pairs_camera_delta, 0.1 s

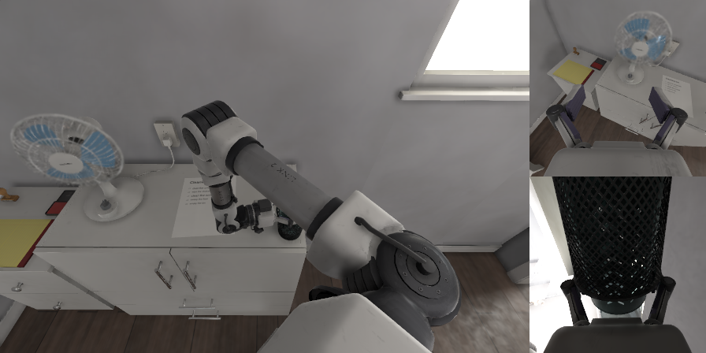R 102 95 734, 96 -13 23, -25 -70 67, 78. L -552 106 330, -32 -33 89, 92 -32 21, 96. Camera 728, 0 -69 -72

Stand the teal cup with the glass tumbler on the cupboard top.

R: position x=+1 y=+1 z=+3 rotation rx=-1.5 ry=-4.3 rz=+4.1 grip=-9 | L: position x=+0 y=-1 z=+1 rotation rx=+0.0 ry=-0.1 rz=+0.1
